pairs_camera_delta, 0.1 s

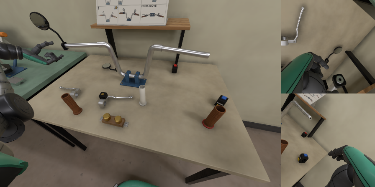R 494 72 239, -1 29 96, -11 -95 29, 96, tips 15 -12 123, 21 106 124, 4 106 125, -13 107 122, -28 104 102. L -465 -239 566, 65 -64 41, -12 -62 -77, 39, tips 15 -10 124, 15 -83 125, 7 -44 74, -10 -41 66, -22 -40 59. Base. Head 14 34. Camera 459, -5 -70 -71

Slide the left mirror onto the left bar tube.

R: position x=+0 y=+0 z=+0 | L: position x=+1 y=-1 z=+0 rotation rx=-0.2 ry=-0.3 rz=-0.2 grip=-1 thumb thumb_x=+0 thumb_y=-1 thumb_z=+0 index index_x=+0 index_y=+0 index_z=+0 middle middle_x=+0 middle_y=+0 middle_z=+0 ring ring_x=+0 ring_y=+0 ring_z=+0 little little_x=+0 little_y=+0 little_z=+0
